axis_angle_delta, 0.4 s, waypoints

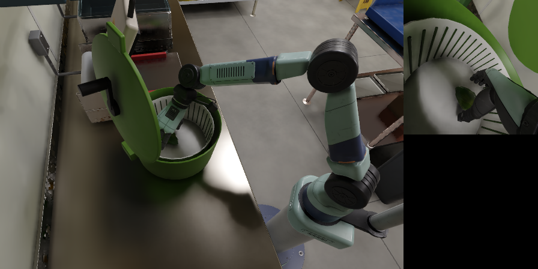R 616 45 62, 16 0 -99, 16 99 2, 88, tips 15 -5 124, 21 98 125, 4 99 125, -13 99 122, -27 97 106. Camera 371 454 776, 17 -54 -82, -92 -39 7

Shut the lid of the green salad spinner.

position: -1.0 -0.1 15.1; rotation: 0.90 -0.26 -0.35 11.9; gripper: 8.9; thumb: 0.0 0.0 0.0; index: 0.0 0.1 -0.1; middle: 0.0 0.0 0.0; ring: 0.0 0.0 0.0; little: -0.1 0.2 -0.1
